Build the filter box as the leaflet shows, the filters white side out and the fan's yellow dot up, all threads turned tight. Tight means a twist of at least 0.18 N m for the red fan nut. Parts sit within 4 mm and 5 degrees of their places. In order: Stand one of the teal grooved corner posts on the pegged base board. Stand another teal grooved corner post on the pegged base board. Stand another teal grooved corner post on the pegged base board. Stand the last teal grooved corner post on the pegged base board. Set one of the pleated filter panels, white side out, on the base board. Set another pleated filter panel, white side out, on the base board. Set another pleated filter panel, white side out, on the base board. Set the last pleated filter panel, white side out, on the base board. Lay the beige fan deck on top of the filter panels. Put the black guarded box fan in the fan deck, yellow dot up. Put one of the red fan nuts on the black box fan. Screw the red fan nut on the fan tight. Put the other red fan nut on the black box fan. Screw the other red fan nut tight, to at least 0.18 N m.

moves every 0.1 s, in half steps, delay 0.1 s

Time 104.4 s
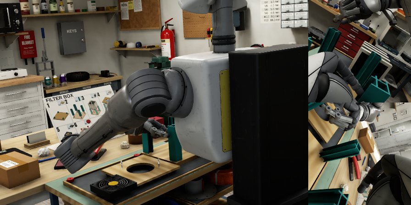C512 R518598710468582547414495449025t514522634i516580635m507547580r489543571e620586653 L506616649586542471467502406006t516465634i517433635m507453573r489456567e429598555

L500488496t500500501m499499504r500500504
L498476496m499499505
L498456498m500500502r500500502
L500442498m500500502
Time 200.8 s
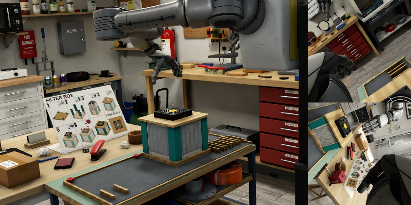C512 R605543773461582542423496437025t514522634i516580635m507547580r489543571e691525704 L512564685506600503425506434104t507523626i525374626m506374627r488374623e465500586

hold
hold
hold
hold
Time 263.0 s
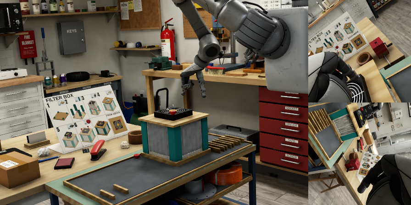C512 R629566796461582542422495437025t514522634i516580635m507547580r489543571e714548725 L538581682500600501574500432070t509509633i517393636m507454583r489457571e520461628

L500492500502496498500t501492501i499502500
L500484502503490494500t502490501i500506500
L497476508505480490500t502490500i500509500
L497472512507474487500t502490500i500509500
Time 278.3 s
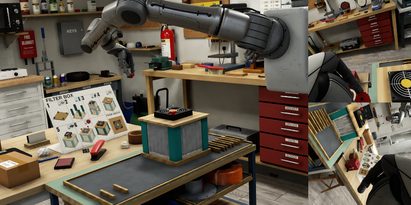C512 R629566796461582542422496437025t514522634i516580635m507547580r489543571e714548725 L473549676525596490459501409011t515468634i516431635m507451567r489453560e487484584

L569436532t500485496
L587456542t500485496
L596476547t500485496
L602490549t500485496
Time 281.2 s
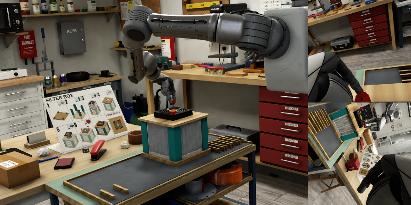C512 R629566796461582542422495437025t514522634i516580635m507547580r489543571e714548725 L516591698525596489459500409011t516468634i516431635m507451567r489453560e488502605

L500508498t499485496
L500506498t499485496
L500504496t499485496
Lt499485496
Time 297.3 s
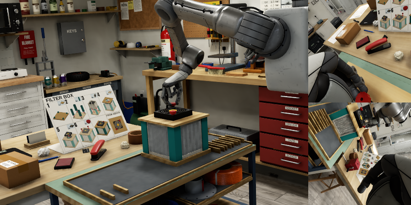C512 R629566796461582542422495437025t514522634i516580635m507547580r489543571e714548725 L516593698500600501600500507018t516468634i526433635m507433635r489453560e517484640

L498498496502610500500t502480494
L498498496500612500500t502480494e463470446
L500498498500610500500t502480494
L500498498500610500500t502480494
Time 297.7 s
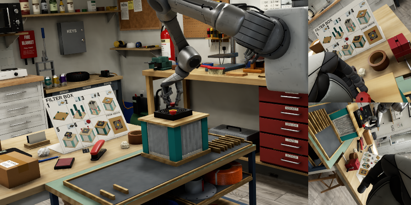C512 R629566796461582542423495437025t514522634i516580635m507547580r489543571e714548725 L516593698500600500574500433018t516468634i526433635m507433635r489453560e510477629

L498498496502586498500t501490497i499505498m500505498e474490459
L498498496502544498500t500500499i500500501m500501500
Lt500501500i500499500m500499500
hold
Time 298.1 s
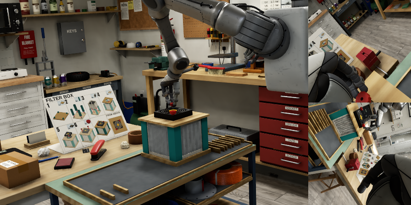C512 R629566796461582542422495437025t514522634i516580635m507547580r489543571e714548725 L516593698500600500542500409022t515469634i526431636m507432635r489453560e506475623

Lt500501500i500499499
Lm500499500
L498498496500500500500t499504500i500495500m500495500
Lt499504500i500494500m500492500r500502505
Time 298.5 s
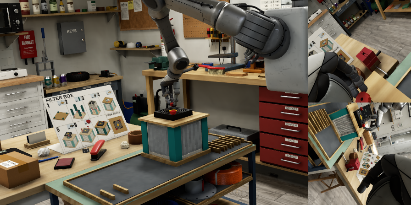C512 R629566796461582542422495437025t514522634i516580635m507547580r489543571e714548725 L516593697501600500543500410025t515471634i526429635m507430635r489453560e506475623

Lm500494500
Lt500501500m500498500r500501506
L500500496500476500500r500501506
L500500496500434500500r500501505
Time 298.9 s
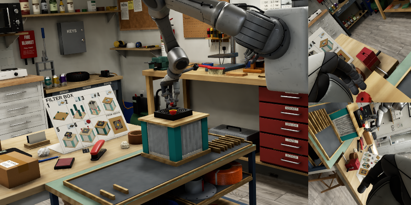C512 R629566796461582542422495437025t514522634i516580635m507547580r489543571e714548725 L516593698501600500548500412033t515474634i526425635m507424635r489455568e506476623

L502500496500402500500r500501504
L502498498500392502500
L504500498500390502500e546532568
L502500498500388500500
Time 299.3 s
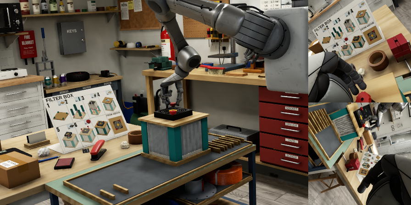C512 R629566796461582542422495437025t514522634i516580635m507547580r489543571e714548725 L516593698500600501594500466033t515474634i526425635m507424635r489456571e513481634

L500500498500388500500
L498498496500390500500
L500498496498390500500
L500498498498388500500
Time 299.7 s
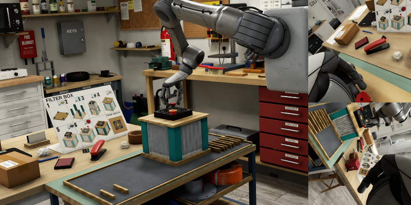C512 R629566796461582542422496437025t514522634i516580635m507547580r489543571e714548725 L516593698500600501590500543033t515474634i526425635m507425635r489456571e518490643

L500500498500388500500
L500500498500390500500
L498500496500390498500
L498500496500390498500
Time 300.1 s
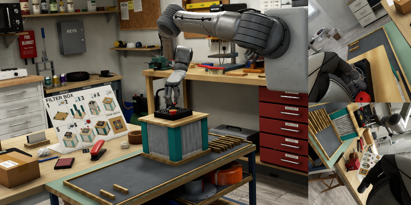C512 R629566796461582542422495437025t514522634i516580635m507547580r489543571e715548725 L516593698500600500532500595033t515474634i526425635m507425635r489456571e519505647

Re494502503 L498500496502390498500e492564499
L498500496502390500500
L498498496502390500500
L499498494500390498500
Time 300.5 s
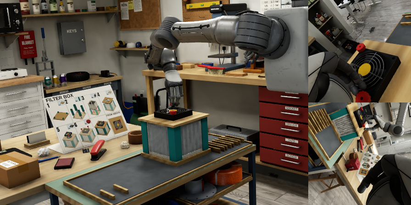C512 R629566796461582542422495437025t514522634i516580635m507547580r489543571e715548725 L516593698499600500456499590033t515474634i526425635m507425635r489456571e515515643

L497500494502390498500
L497500494502390498500
L498498496502388498500
Re492504503 L500498496502388498500e432490409
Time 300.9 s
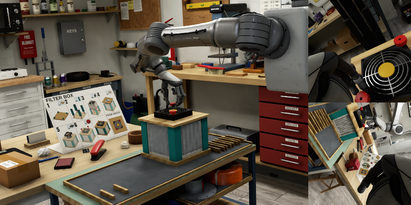C512 R629566796461582542422495437025t514522634i516580635m507547580r489543571e715548725 L516594698499600500405499532033t515474634i526425635m507425635r489456571e501517630

L499498494502388498500t500498500i499503500m500503500
L499498494502388498500t501496500i499504500m500505500
L500496496504412498500i500504500
L500496496504454498500t500497500i500504500m500505500
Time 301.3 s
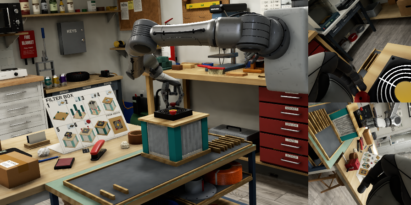C512 R629566795461582542422495437025t514522634i516580635m507547580r489543571e714548725 L516593697499600499408499460026t515471634i525428635m507429635r489456571e490512611

Lt500497500i500504500m500505500
Li500504500m499500500
Lt500500501i500505500m500499499
Lt500497500i500501500m500503499
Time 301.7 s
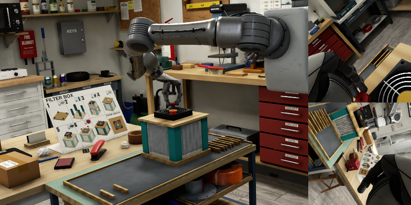C512 R629567796461582542422495437025t514522634i516580635m507547580r489543571e714548725 L516593698500600500411500455022t515470634i526432636m506430635r489456571e489512609

L498498496502508500500t501489497i499504498m500507498r500500497
L498500496500544500500t501491497
L500500498500586500500t501490497i499505498r500500497
L502500500500608500500t501489497i499507498m500507498r500500497
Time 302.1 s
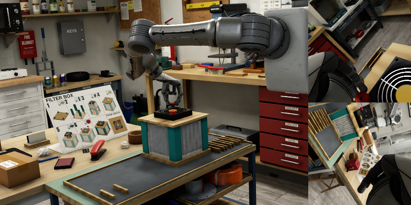C512 R629566795461582542422496437025t514522634i516580635m507547580r489543571e714548725 L516593697500600501401500483020t516468634i526432635m507432635r489456568e493515616

L502498498500612502500t501487496m500508497r500500497
L502498496500612502500t501484495i499508498m500508497r500500497
L500498496500612504500t501482494i498509497m500509496r500499497
L500498496498614504500t501481494m500510496r500499497e584496588
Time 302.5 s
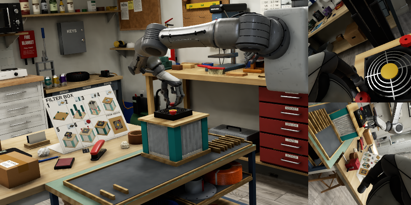C512 R629566796461582542422496437025t514522634i516580635m507547580r489543571e714548725 L516594698501600502419500558019t516467633i526432635m507432635r489456564e506518635

L502498496498614504500t501482494r500499497
L502496496498612504500t501481494r500499497
L500498496500614502500t501481494
L500498496500614502500t501481494r500499499
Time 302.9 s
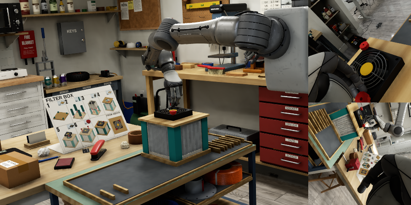C512 R629567796461582542422495437025t514522634i516580635m507547580r489543571e714548725 L516594698501600501486499599019t516468634i525432635m507432635r489454561e517512645

L500496496500614504500t501481494
L500496496500614504500t501481494
L498498496500614502500t501481494e510434497
L499498494500612502500t501481494
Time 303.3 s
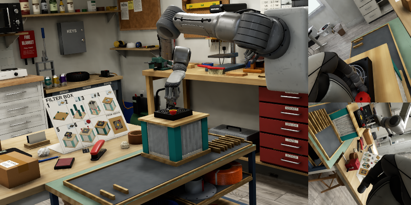C512 R629566796461582542422495437025t514522634i516580635m507547580r489543571e714548725 L516594698501600500561499579019t516468634i525433635m507433635r489454560e519499646

L499496494500612502500t501481494
L498498496500612500500t501481494
L500498496500612500500t501481494
L500498496502612500500t501481494i499508498
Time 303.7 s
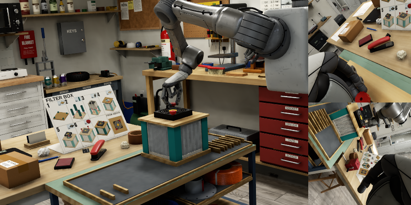C512 R629566796461582542423495437025t514522634i516580635m507547580r489543571e714548725 L516594698500600500599500511019t516468634i525433635m507433635r489454560e517486640

L500498496502612500500t501481494e470456453
L498498496502612500500t501481494
L498498496500612500500t501481494
L500498496500612500500t501481494e459482440
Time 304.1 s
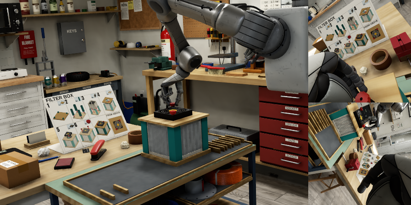C512 R629566796461582542423495437025t514522634i516580635m507547580r489543571e714548725 L516594698500600500577500436019t516468634i525433635m507433635r489454560e509479629

L499498494502604500500t500486496i499506498m499507498
L499496494502568498500t500495499i500502499m500502499
Lt500501500i500499500m501500500
Lm501500500
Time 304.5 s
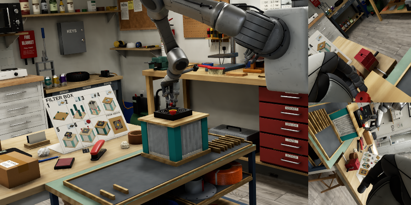C512 R629566796461582542422495437025t514522634i516580635m507547580r489543571e714548725 L516593697499600500537500407021t515468634i526431635m507431635r489454560e505476622

Lt500501500m500500499
Lt500501500i500499500m500499500
Lt500503500i500497500m500497500
Lt499504500i500496500m500496500
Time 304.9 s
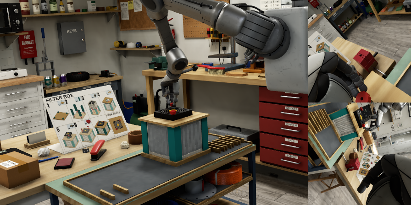C512 R629566796461582542422495437025t514522634i516580635m507547580r489543571e714548725 L516593697500600500537500407025t515470634i526429635m508430635r489454560e505476622

Lt500502500
Lt500501500i500498500m500497500r500502504
L502500498500494500500r500503507
L502500498500456500500t500501500i500499500m499499500r500502507
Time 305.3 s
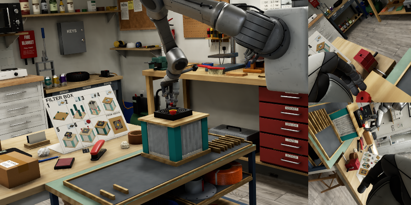C512 R629566796461582542422495437025t514522634i516580635m507547580r489543571e714548725 L516593697500600500539500408031t515473634i526426635m508425635r489456564e505476622

L500498496500416500500r500500506e520518540
L502498496500394500500r500500504
L502498498500388500500
L502500498500388500500
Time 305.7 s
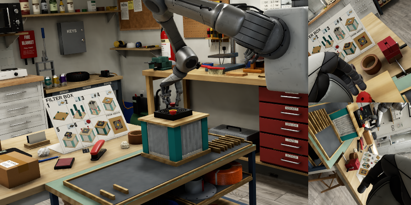C512 R629566796461582542422496437025t514522634i516580635m507547580r489543571e714548725 L516593697501600500588500452032t515473634i526425635m506425635r489457571e510480631

L500500498500388502500e544540564
L500500496500388502500
L500498496498388500500
L500498498500388500500
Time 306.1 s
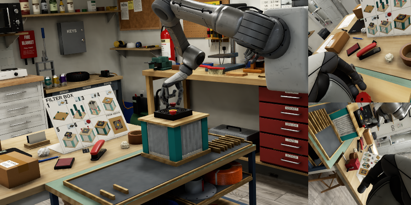C512 R629566796461582542422496437025t514522634i516580635m507547580r489543571e714548725 L516593697500600501596500529032t515474634i526425635m506425635r489457571e517489641

L500500498500388500500
L500500498500388498500
L500500496500390498500
L498500496500390500500
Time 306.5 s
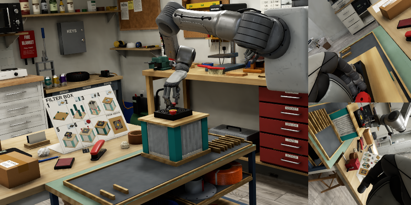C512 R629566796461582542422496437025t514522634i516580635m507547580r489543571e714548725 L516593698500600501546499589032t515474634i526425635m506425635r489457571e519502646

L500500496500390500500
L498498496500390498500
L498500496502390498500
L496500496502390500500
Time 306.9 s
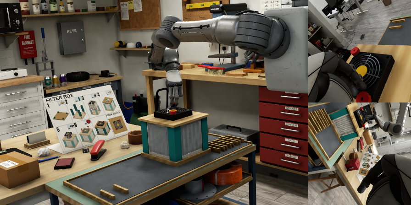C512 R629566796461582542422495437025t514522634i516580635m507547580r489543571e714548725 L516593698500600500469500595032t515474634i526425635m506425635r489457571e516515644

L497500494500390500500e459528460
L499498494500388498500
L499498494502388498500
L499500494502388498500
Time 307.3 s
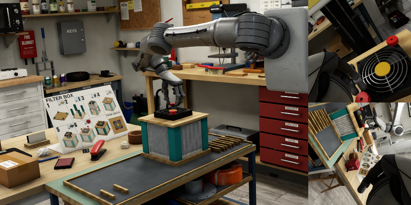C512 R629566796461582542422495437025t514522634i516580635m507547580r489543571e714548725 L516594698499600499411500545032t515474634i526425635m506425635r489457571e504518633

L499498494502388498500t500499500i500501500m500501500
L500498496504388498500t501496500i500505500m500504500
L500496496504396498500m500504500
L501496494504432498500t501496500i500505500m500504500
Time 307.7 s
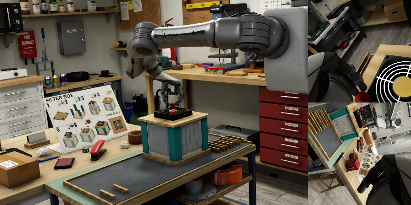C512 R629566796461582542422495437025t514522634i516580635m507547580r489543571e714548725 L516594698499600499402499478027t515471634i526428635m506428635r489457571e493516618

Li500505500m500504500
L500498498502496500500t500497501i500505500m501500500
Lt500500501i499500500m500499500
Lt500494498i499503498m500504498
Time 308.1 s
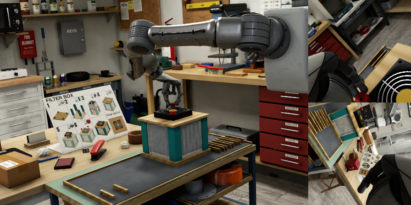C512 R629567796461582542422495437025t514522634i516580635m507547580r489543571e714548725 L516593697500600500409500458022t515469635i526432636m507429636r489457571e489514610

L500500496502508500500t501489496i499506498m500507498r500500497
L500500498500544500500t501491497m500506498
L500498498500586500500t500490497i499507498m500506498r500500497
L500498500500608500500t501488497i499507498m500507498r500500497
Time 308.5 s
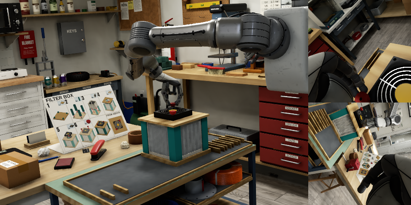C512 R629566795461582542422496437025t514522634i516580635m507547580r489543571e714548725 L516593697500600501401500487020t516467634i526432635m507431635r489457568e493516617

L500498498500612502500t501485496i498508498r500500497
L500498498500614502500t501483495i498509497m499508497r500500497
L500498496500614502500t501482494i498510497m499509496r500499497e583502598
L502498496500614504500t501482494r500499497
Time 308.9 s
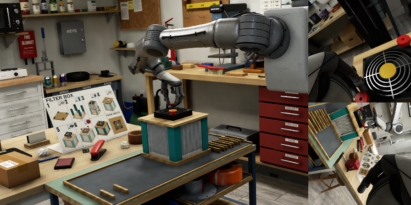C512 R629566796461582542422496437025t514522634i516580635m507547580r489543571e714548725 L516594698501600501421500562019t516467634i525433635m506431635r489456564e507518636

L502498498500614504500t501482494
L500498496498614504500t501482494r500499498
L500498496498614504500t501482494
L500498496500614504500t501482494r500499499
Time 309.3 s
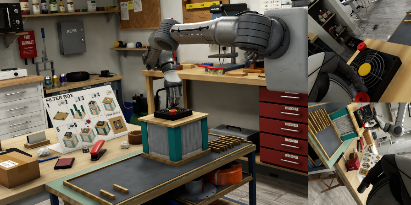C512 R629566796461582542422495437025t514522634i516580635m507547580r489543571e714548725 L516594698501600501490499599019t516467634i525433635m506432635r489455561e517512645

L500498496500614502500t501482494m500508497r500498499
L500498496500614502500t501482494
L500498496500612502500t501481494e510432497
L500498496500612502500t501481494
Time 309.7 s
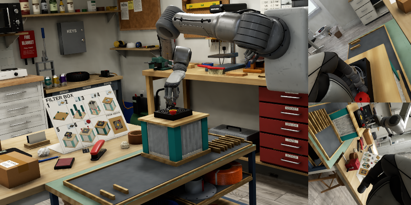C512 R629566796461582542422495437025t514522634i516580635m507547580r489543571e714548725 L516594698500600501565499576019t516467634i525433635m506432634r489453560e519499645

L501498494500612502500t500481494
L501498494500612502500t500481494
L499498494500612500500t500481494
L498498496500612500500t500481494
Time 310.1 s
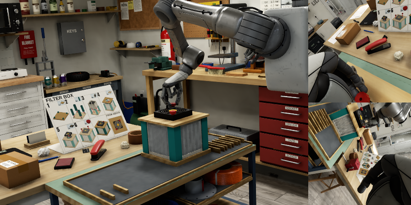C512 R629566796461582542423495437025t514522634i516580635m507547580r489543571e714548725 L516594698500600500600500506019t516467634i525433635m506432634r489453560e516486639

L498498496500612500500t500481494
L501498494500612500500t500481494e461470444
L501498494502612500500t500481494
L498498496502610500500t500481494
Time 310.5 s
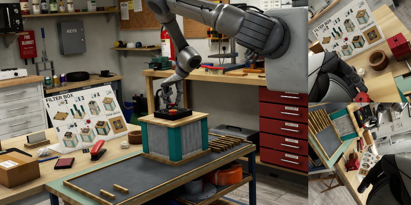C512 R629566796461582542423495437025t514522634i516580635m507547580r489543571e714548725 L516594698500600500574500433019t516467634i525433635m506432635r489453560e508479628

L499498494502602498500t500486496i499507498m500506498e472484453
L497498494502566498500t500495499i500502500m500502500
Lt500501500i500499500m500499500
L498498498500504500500
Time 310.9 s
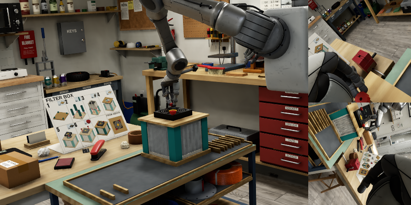C512 R629566796461582542422495437025t514522634i516580635m507547580r489543571e714548725 L516594697500600501533501406021t516468634i526432636m506430635r489453560e504476621

Lt500501500
Li500499500m500499500
Lt500503500i500497500m500497500
Lt499504500i499495500m500496500
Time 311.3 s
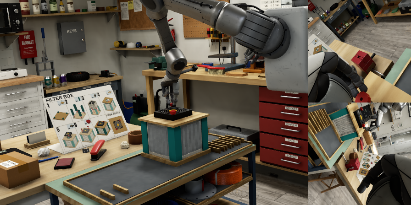C512 R629566796461582542422495437025t514522634i516580635m507547580r489543571e714548725 L516593697500600500533500406025t515470634i526430636m506429635r489453560e505476621

Li500497500
Li500497500r500502504
L502498498500492500500m500499500r500501505
L502500496500456500500r500501506
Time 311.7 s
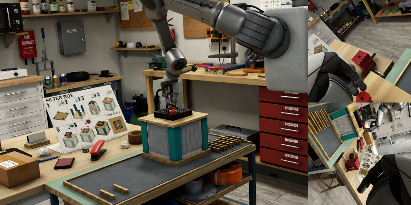C512 R629566796461582542422495437025t514522634i516580635m507547580r489543571e714548725 L516593698500600500535500406031t515473634i526426635m506426635r489454563e505476622

L500500496500416498500r500501506
L500500496500394498500r500501505e531526555
L500500498500388500500r500502504
L502498498500386502500r500501502
